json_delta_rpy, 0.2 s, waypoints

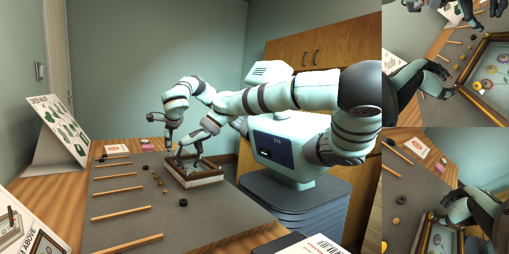R 560 -128 921, 0 0 -100, -30 -96 0, 28, tips 13 19 104, 20 59 105, 5 60 105. L 555 43 918, 0 0 -100, -97 25 0, 28, tips 13 -19 104, 20 -60 105, 5 -60 105. Base. Camera 783 514 1131, -43 -88 -19, -90 43 5

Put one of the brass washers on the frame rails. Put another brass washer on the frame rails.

{"right": {"position": {"x": -9.5, "y": -20.8, "z": 7.3}, "rotation": {"roll": 0.0, "pitch": 0.0, "yaw": 14.7}, "grip": 0.35, "thumb": {"thumb_x": 0.1, "thumb_y": 0.1, "thumb_z": 0.0}, "index": {"index_x": 0.0, "index_y": 0.1, "index_z": 0.0}, "middle": {"middle_x": 0.0, "middle_y": 0.1, "middle_z": 0.0}}, "left": {"position": {"x": -0.2, "y": -0.5, "z": -0.4}, "rotation": {"roll": 0.0, "pitch": 0.1, "yaw": 1.5}, "grip": 0.33, "thumb": {"thumb_x": 0.0, "thumb_y": -2.0, "thumb_z": 0.0}, "index": {"index_x": 0.0, "index_y": 2.0, "index_z": 0.0}, "middle": {"middle_x": -0.1, "middle_y": 0.1, "middle_z": -0.2}}, "base": {"forward": -0.1, "left": -0.1, "turn_left": 0.0}}
